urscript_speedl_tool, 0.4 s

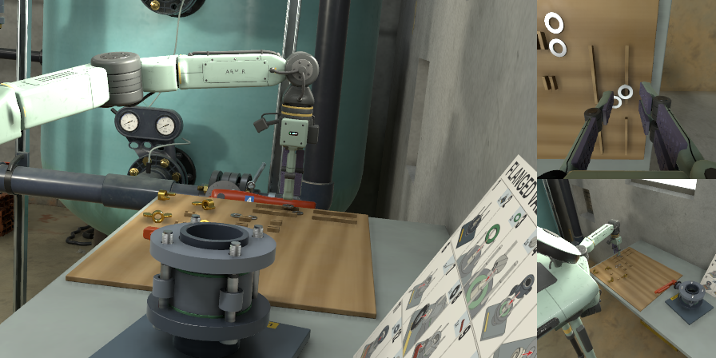R 71 320 1470, 0 100 0, 11 0 99, 35. Base. Camera 376, 2 20 98, 100 -8 0

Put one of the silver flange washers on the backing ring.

speedl(in_tool([0.011, -0.005, 0.061, 0.00, 0.00, 0.00]), a=5)
rq_move(180)
set_base([0.000, 0.000, 0.000])
